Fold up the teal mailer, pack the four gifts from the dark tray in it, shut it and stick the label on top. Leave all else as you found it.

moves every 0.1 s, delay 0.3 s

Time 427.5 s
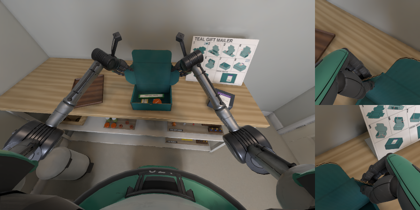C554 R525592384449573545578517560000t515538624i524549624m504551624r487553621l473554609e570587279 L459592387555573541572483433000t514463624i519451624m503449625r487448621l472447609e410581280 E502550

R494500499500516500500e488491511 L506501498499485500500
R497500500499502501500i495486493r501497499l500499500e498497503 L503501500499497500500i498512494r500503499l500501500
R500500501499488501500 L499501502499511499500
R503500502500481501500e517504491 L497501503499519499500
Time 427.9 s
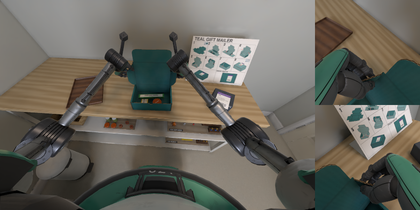C554 R524592383465573558592517535000t515538624i524549624m504551624r487553621l472554609e567583284 L460592386541573555588483456000t515463624i522452624m503450625r488448621l473448609e417583283 E502550

R503500503500480501500 L498501503500520499500
R503500503500480500500i497484492r500498499l501498499 L498500503500520499500
R503500503500480500500 L498500504500520499500
R503501504500480500500 L498500504500520499500
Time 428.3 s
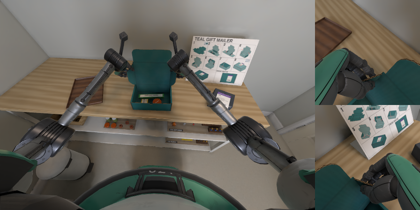C553 R524592383458573553587517546000t515538624i522550624m504552624r488553621l472553609e572584282 L460592386547574549583483446000t516463624i526452624m503450625r487448621l473448609e413582282 E502550

R503501504500481501500 L498500504500519500500i494512493m501510494l500501500
R502500502500488501500l499500500 L499500502501512500500
L500500501
Li500512494m503511494l500501500
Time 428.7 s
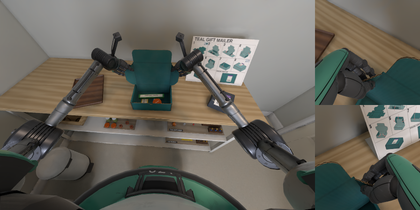C553 R525592384444573539571517569000t515538624i521550624m504551624r488553621l473552609e579582280 L459592387559573533564482425000t516463624i526452624m503450625r487449621l473448609e407579280 E502550

L499501500499500500500
Rr500499500l501499500
hold
Rt503522491i499488494m500495497
Rt501508497i499496498m500498499r500499500l499500500
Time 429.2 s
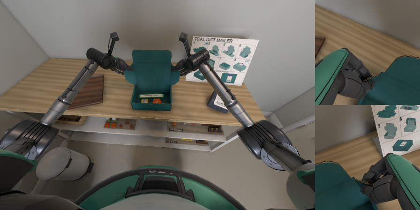C553 R525592384441573535565517574000t515538624i521550624m504552624r488553621l472552609e579582280 L459592387562573529558483420000t514463624i518451623m502450625r487449621l473450609e407579280 E502550

Rt500499500i499501500m500501500r500500499l499501500
R499499500i499502500m500502500r500502500l499502500
R499498500t500499500i500502500m500502500r500503500l500503500
Rt500498500i500502500m500503500r500503500l500503500 Li502512495m503512493r500501500l500501500
R503495499t500495499i500508500m500507500r500506500l500506500
R518479490t500490500i500517501m500512501r500512500l498513500
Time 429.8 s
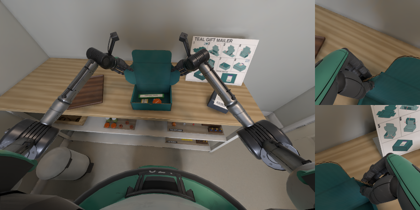C553 R525592384441573535566517573001t515536624i521551624m504553624r487554621l472553609e579582280 L459592387562573529558483420000t514463624i518451623m502450625r487449621l473450609e407579280 E502550

R530462483500499499500t500492500i499514500m500511501r500509500l500512500 Li499513494m498509495r501502499
R518454486502489491500t500495501i499509501r500507500
R495453494504478483500l501505500
R479454499505472479500m500501500e503466526 L500501500m501510494l500501500
